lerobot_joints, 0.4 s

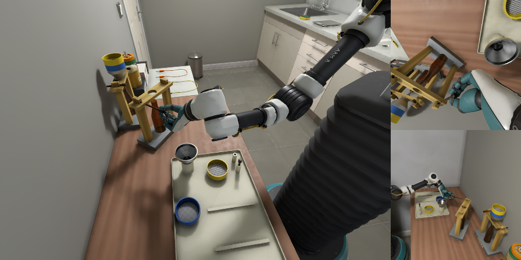R joints 33 8 70 -40 -75 -118, 579 -468 240, 45 -89 1, 1 0 -100, 4, tips 15 38 124, 24 56 125, 6 59 125, -10 42 56, -22 42 51. Torso joints 435. Base. Camera 740 25 619, -37 -63 -69, -85 53 -3
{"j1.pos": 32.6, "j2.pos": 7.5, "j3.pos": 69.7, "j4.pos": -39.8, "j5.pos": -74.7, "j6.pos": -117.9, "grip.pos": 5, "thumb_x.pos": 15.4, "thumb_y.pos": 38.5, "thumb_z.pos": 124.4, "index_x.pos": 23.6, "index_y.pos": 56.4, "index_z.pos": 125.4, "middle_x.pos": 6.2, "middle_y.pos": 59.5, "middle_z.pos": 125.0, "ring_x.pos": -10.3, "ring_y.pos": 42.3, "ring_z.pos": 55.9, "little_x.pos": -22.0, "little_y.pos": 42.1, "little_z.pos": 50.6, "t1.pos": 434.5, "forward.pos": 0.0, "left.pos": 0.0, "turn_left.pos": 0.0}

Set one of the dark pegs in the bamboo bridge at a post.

{"j1.pos": 33.5, "j2.pos": 8.4, "j3.pos": 67.7, "j4.pos": -39.7, "j5.pos": -73.2, "j6.pos": -118.2, "grip.pos": 0, "thumb_x.pos": 16.2, "thumb_y.pos": 46.8, "thumb_z.pos": 121.3, "index_x.pos": 22.8, "index_y.pos": 52.8, "index_z.pos": 123.7, "middle_x.pos": 6.1, "middle_y.pos": 54.7, "middle_z.pos": 123.1, "ring_x.pos": -10.1, "ring_y.pos": 42.2, "ring_z.pos": 56.0, "little_x.pos": -21.4, "little_y.pos": 41.7, "little_z.pos": 50.7, "t1.pos": 434.5, "forward.pos": -0.2, "left.pos": -0.1, "turn_left.pos": 0.0}
